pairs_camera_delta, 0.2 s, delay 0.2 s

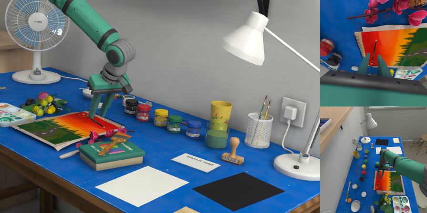R -213 22 1811, -34 69 64, -83 9 -54, 30. Camera 602, 8 -96 -29

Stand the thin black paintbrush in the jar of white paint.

position x=-1 y=+6 z=+1 rotation rx=+0.2 ry=+0.2 rz=-0.1
